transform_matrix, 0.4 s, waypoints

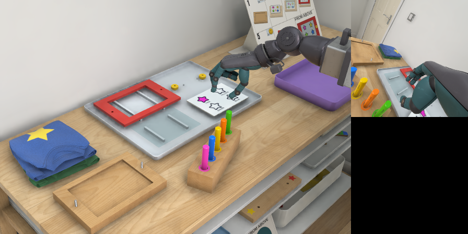R 682 171 181, 19 21 -96, 83 49 27, 38, tips 15 21 122, 24 74 123, 6 74 123, -9 31 78, -18 32 70. Base. Camera -2 1056 842, 58 -59 -56, -70 -71 3
matrix: -0.530 0.825 0.194 0.682 0.844 0.494 0.207 0.171 0.074 0.274 -0.959 0.181; gripper: 0.038; thumb: 0.015 0.021 0.122; index: 0.024 0.074 0.123; middle: 0.006 0.074 0.123; ring: -0.009 0.031 0.078; little: -0.018 0.032 0.070
base: 0.000 0.000 0.000

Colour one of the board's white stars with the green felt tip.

matrix: -0.763 0.646 -0.006 0.648 0.646 0.763 0.001 0.198 0.005 -0.003 -1.000 0.174; gripper: 0.039; little: -0.017 0.032 0.071
